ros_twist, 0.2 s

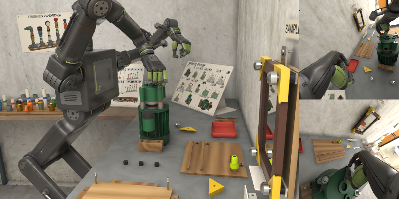R 369 -29 259, 0 0 -100, 76 -65 0, 2, tips 18 35 106, 19 58 109, 6 45 63, -10 43 56, -22 42 51. L 371 296 338, 0 -26 -97, -82 55 -15, 8, tips 18 -30 106, 18 -64 108, 6 -44 74, -10 -40 66, -22 -39 60. Base. Camera 724 -1033 487, -36 90 -25, 93 36 -5

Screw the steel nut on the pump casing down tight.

right_twist: {linear: {x: 0.000, y: -0.002, z: 0.001}, angular: {x: 0.00, y: -0.01, z: -1.52}}
right_gripper: {position: 0.000}
right_thumb: {thumb_x: 0.000, thumb_y: 0.000, thumb_z: 0.000}
right_index: {index_x: 0.000, index_y: 0.000, index_z: 0.000}
right_middle: {middle_x: 0.000, middle_y: 0.000, middle_z: 0.000}
right_ring: {ring_x: 0.000, ring_y: 0.000, ring_z: 0.000}
right_little: {little_x: 0.000, little_y: 0.000, little_z: 0.000}
left_twist: {linear: {x: -0.002, y: -0.001, z: 0.001}, angular: {x: 0.00, y: 0.00, z: 0.00}}
left_gripper: {position: 0.009}
left_thumb: {thumb_x: 0.000, thumb_y: 0.000, thumb_z: 0.000}
left_index: {index_x: 0.000, index_y: 0.000, index_z: 0.000}
left_middle: {middle_x: 0.000, middle_y: 0.000, middle_z: 0.000}
left_ring: {ring_x: 0.000, ring_y: 0.000, ring_z: 0.000}
left_little: {little_x: 0.000, little_y: 0.000, little_z: 0.000}
cmd_vel: {linear: {x: 0.000, y: 0.000}, angular: {z: 0.00}}
